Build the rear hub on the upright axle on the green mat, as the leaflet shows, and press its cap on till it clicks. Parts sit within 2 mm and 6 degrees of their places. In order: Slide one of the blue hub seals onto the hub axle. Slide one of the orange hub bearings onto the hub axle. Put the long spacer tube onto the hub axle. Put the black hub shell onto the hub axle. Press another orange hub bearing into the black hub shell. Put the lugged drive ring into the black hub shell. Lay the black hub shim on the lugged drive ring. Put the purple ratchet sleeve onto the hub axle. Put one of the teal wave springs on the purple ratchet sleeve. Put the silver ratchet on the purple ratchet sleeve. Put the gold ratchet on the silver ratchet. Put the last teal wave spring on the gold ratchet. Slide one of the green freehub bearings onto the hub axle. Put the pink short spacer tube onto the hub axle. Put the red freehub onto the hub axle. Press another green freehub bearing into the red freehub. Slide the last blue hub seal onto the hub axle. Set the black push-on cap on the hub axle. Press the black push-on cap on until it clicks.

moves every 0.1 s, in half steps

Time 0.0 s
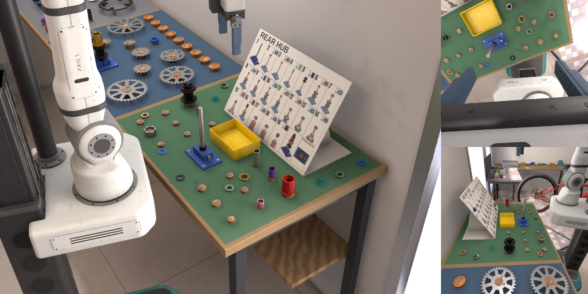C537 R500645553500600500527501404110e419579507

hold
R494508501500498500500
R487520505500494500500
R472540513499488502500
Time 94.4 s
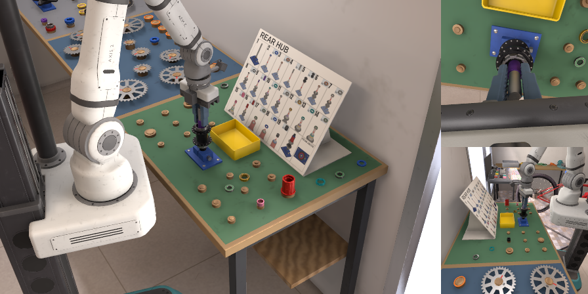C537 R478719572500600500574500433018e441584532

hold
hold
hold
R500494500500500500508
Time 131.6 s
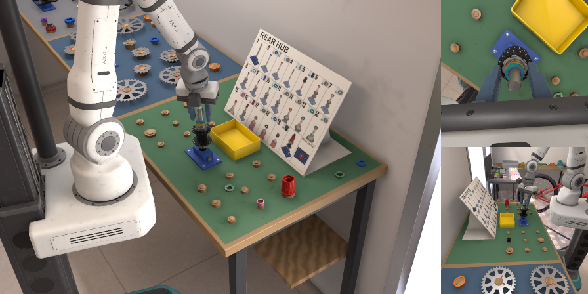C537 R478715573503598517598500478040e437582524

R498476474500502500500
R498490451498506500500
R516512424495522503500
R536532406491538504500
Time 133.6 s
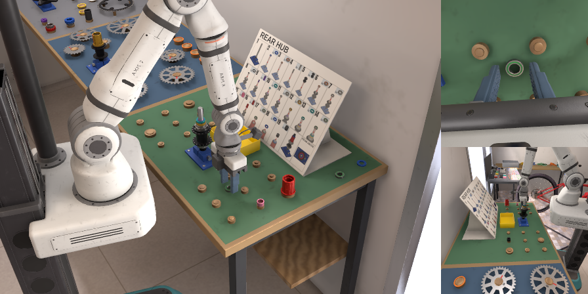C537 R497749535500600500554500416040e476599527

R500518500
hold
hold
R500500500500500500478
hold
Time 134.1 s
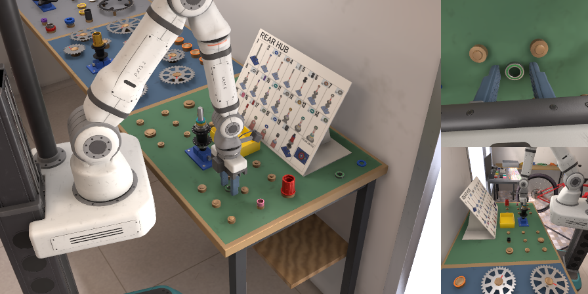C537 R498751535500600500554500416040e478601527

hold
hold
hold
hold
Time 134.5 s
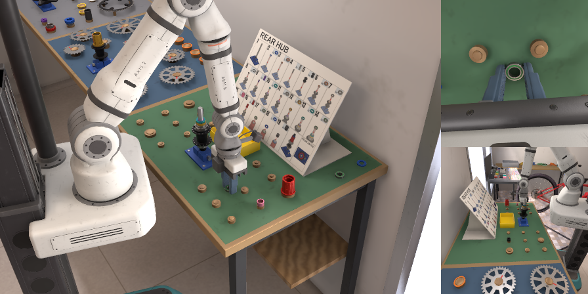C537 R498751535500600500554500416025e479601527

R498496500
R498486500500500500493
R499472502500500500504
R493450512500498500500
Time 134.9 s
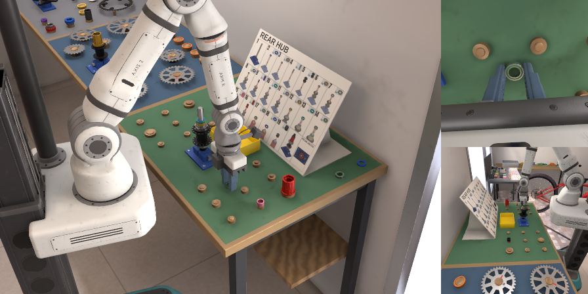C537 R497747535500600500554500416024e476599527

R486432526500494500500
R477420541500490500500
R471416549500488500500
R470416553500486500500
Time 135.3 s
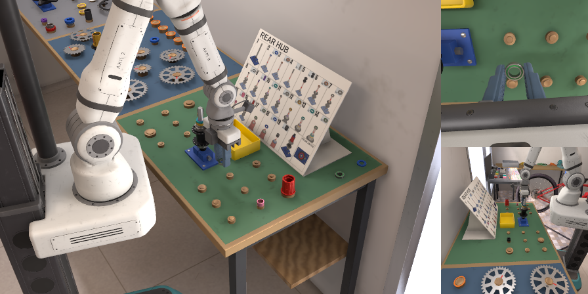C537 R492730544500600500560500420025e458589526

R470416555500486500500
R472416554500486502500
R472416554500488502500
R471418557502488500500
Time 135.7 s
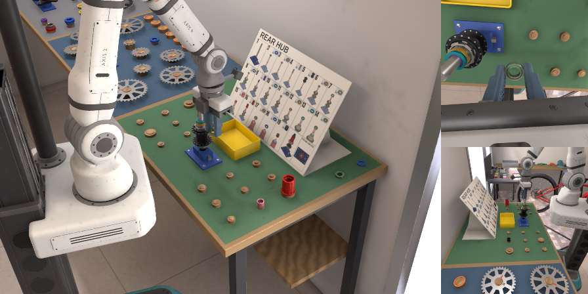C537 R486713555500600500567500426025e440582522

R468426560500488500500
R465444566500488502500
R466468568500490502500
R472488554500492502500
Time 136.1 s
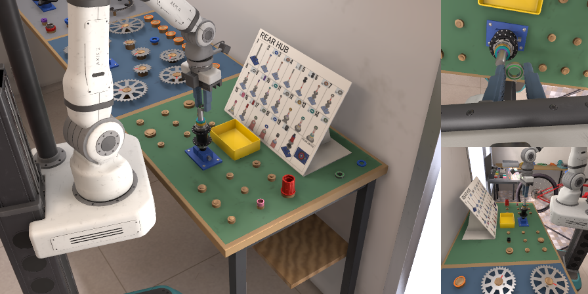C537 R479702569500600500573500432025e431580519

R480500536
R492502517502498500500
hold
R500500500
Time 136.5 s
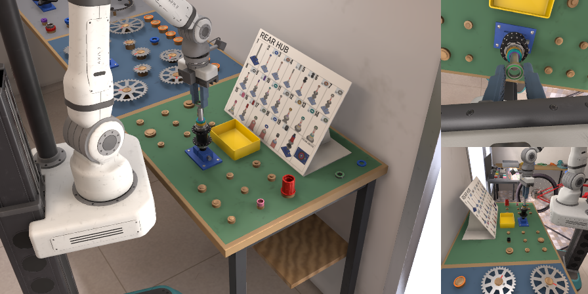C537 R478703572500600500574500433025e432581521

hold
hold
hold
R500508498
R500516500
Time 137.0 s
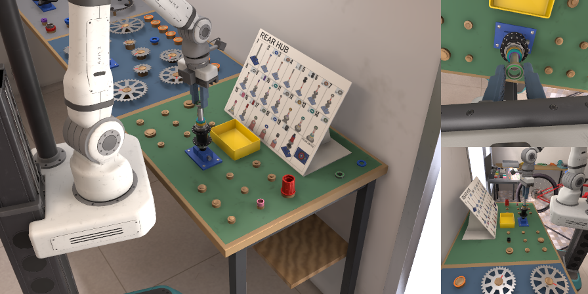C537 R477703572500600500574500433025e432581521

R500520500
R500518500500500500510
R500510500500500500508
hold
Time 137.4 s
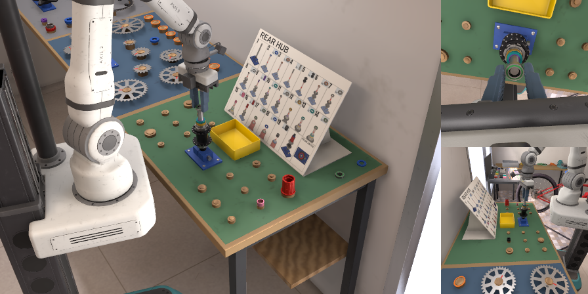C537 R477706572500600500574500433026e434581523

hold
R500498500
R500488498
R500478500
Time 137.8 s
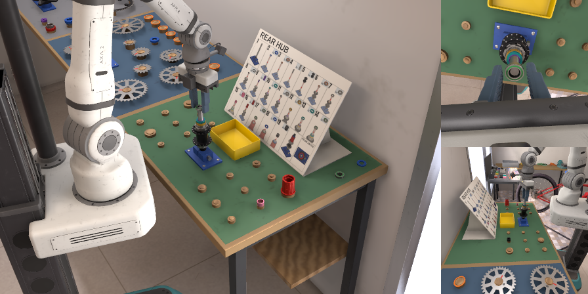C537 R478706572500600500574500433033e433581523

R500482500
hold
R500500500
R500500500500500500485
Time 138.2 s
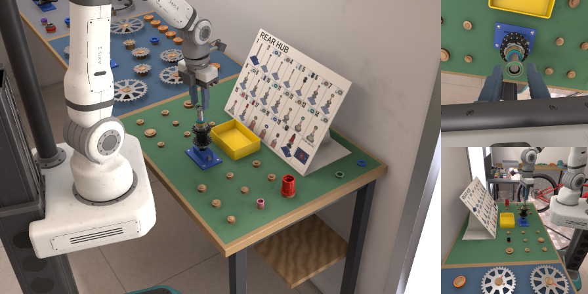C537 R478704572500600500574500433033e432581522

hold
hold
hold
hold
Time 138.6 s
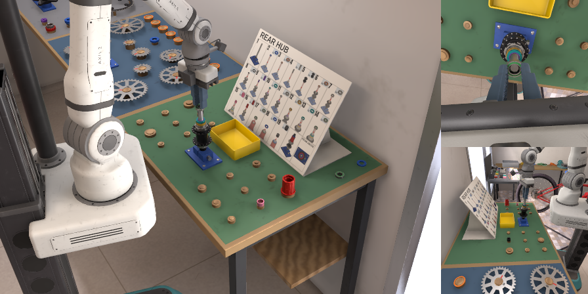C537 R478704572500600500574500433018e432581522

hold
R500502500
R500512500
R500526500
R500538500
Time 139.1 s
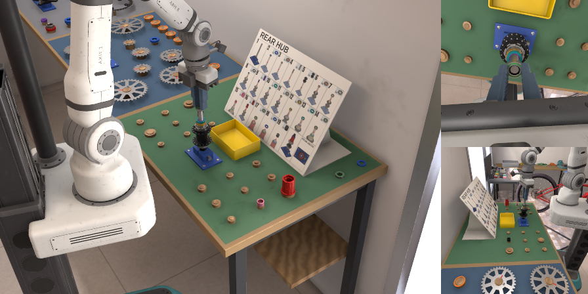C537 R478705572501600501574500433018e433581523

R500554498
R500558498
R500550498
R498540499
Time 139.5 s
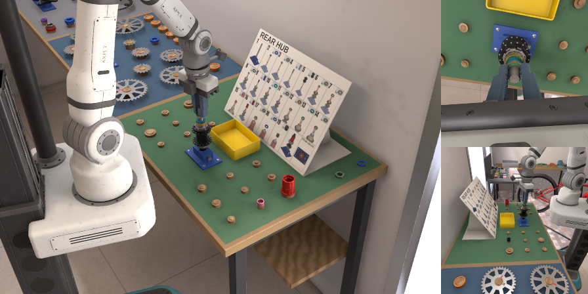C537 R478712572501600501574500433018e437582527

R498538499
hold
R500524498
hold
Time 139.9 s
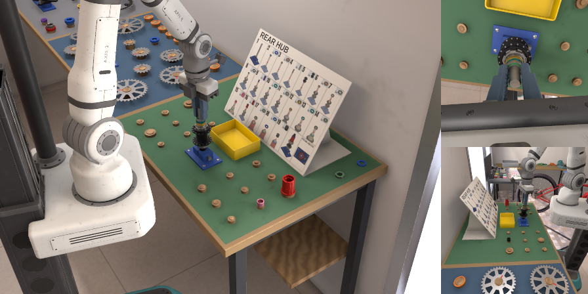C537 R478714572501600501574500433018e438583528

hold
R500508498
R500492498499500502516
R500456498
R501422498
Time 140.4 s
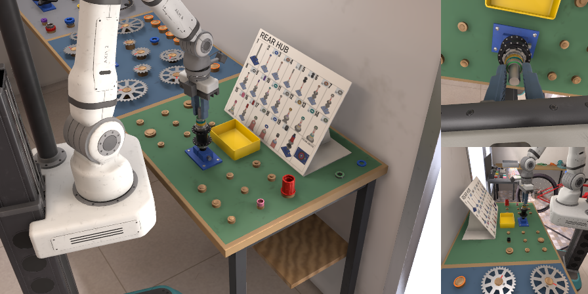C537 R478712572499600500574500433022e436582526

R507416488
R518436475
R534476456
R545514441
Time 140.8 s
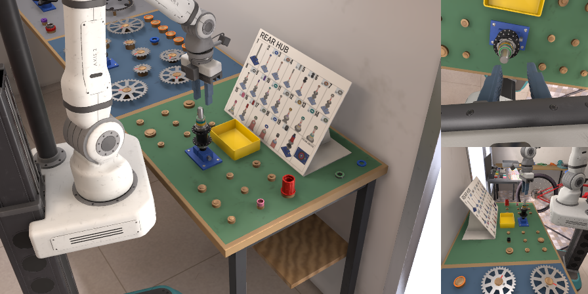C537 R481698567500600501574501433034e429580517

R550542430
R554554427
R553558425
R556560426
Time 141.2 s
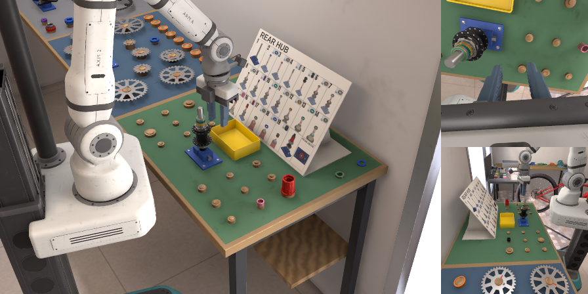C537 R491706554499600501574501433034e438581518

R556560426
R555560424
R555558424
R555558424
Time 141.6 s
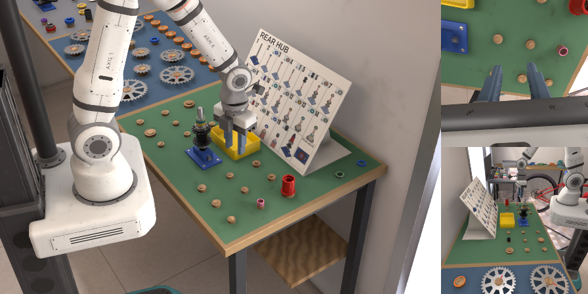C537 R504720537499600501574501433034e452585518

R556560426
R556560426
R551562432
R543560442
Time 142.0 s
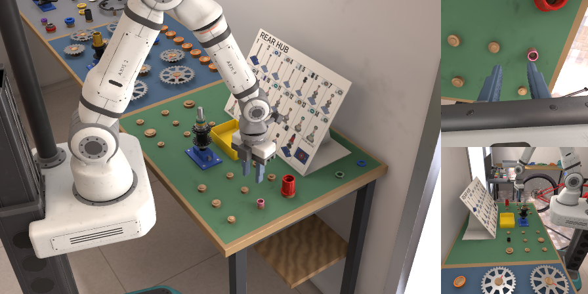C537 R515732522499600501574501433034e469592514

R528550462
R514536482
R505518495
hold
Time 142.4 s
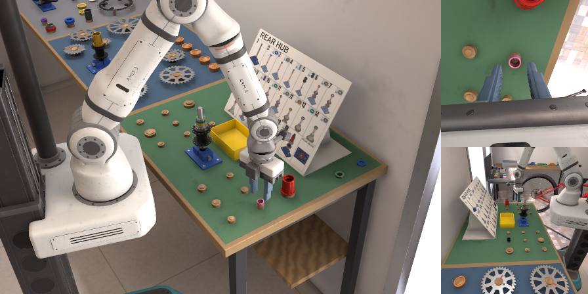C537 R519740516499600500574501433034e477598512

R500500500
hold
R500502500
R500508500
R500516500
